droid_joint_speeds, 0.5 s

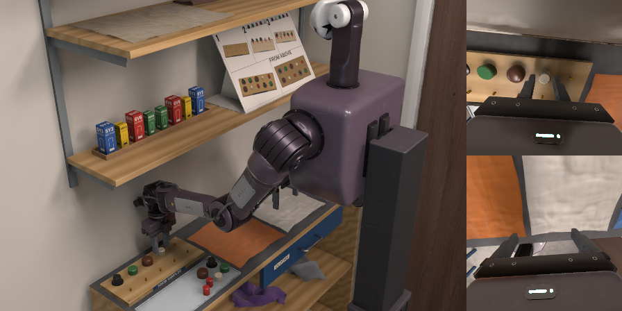R joints -7 -8 20 104 -45 -97 24, 392 -265 922, 0 0 -100, 0 -100 0, 110. L joints 30 -2 -6 48 -4 -79 10, 589 169 867, 0 0 -100, 0 -100 0, 36. Torso joints 916. Base. Camera -575 1154 1966, 58 -68 -45, -76 -64 -1

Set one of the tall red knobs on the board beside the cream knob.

[0.00, 0.00, 0.00, 0.00, 0.00, 0.00, 0.00, 0.00, -0.32, 0.03, 0.02, 0.64, -0.19, -0.32, -0.16, 0.67, 0.000, 0.000, 0.000, 0.000]
